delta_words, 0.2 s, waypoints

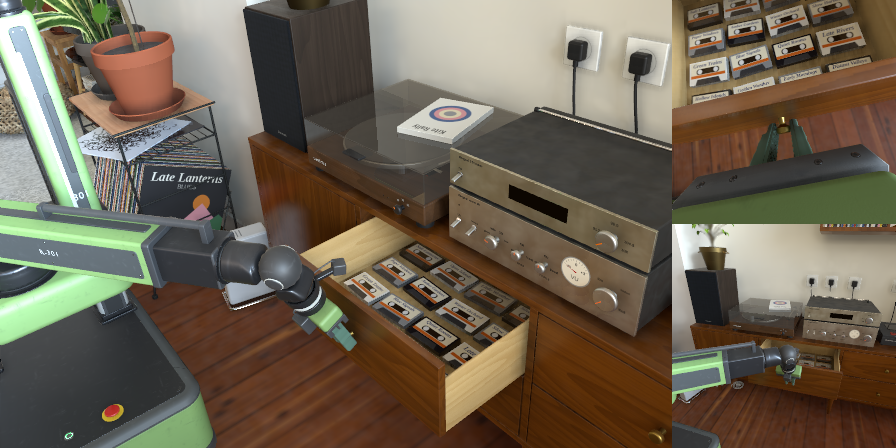R -71 844 911, 34 91 26, 60 0 -80, 21. Camera 920, -5 53 84, 99 10 0

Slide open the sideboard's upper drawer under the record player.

R left 41 near 31 cw 1 close 21
